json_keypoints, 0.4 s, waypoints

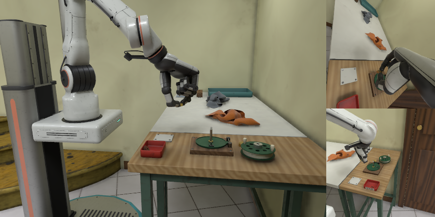R 506 -128 135, 16 -5 -99, 66 75 8, 0, tips 24 53 154, 26 82 156, 9 64 89, -15 60 80, -31 60 72. Base. Camera 564 -911 310, -15 96 -22, 99 15 -2
{"arm": {"points": [486.7, -122.0, 253.4, 499.7, -135.0, 134.4, 512.9, -120.1, 135.9], "thumb": [24.5, 53.1, 153.6], "index": [26.3, 82.1, 155.8], "middle": [9.1, 64.0, 88.7], "ring": [-14.6, 60.0, 79.7], "little": [-31.4, 59.8, 72.4]}, "base": [0.0, 0.0, 0.000]}

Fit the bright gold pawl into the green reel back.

{"arm": {"points": [549.5, -159.8, 249.6, 555.1, -168.0, 129.6, 574.0, -161.9, 131.8], "thumb": [25.6, 61.2, 150.1], "index": [27.3, 74.1, 152.1], "middle": [9.1, 64.0, 88.6], "ring": [-14.8, 60.4, 79.3], "little": [-30.4, 58.8, 73.1]}, "base": [0.0, 0.1, 0.000]}
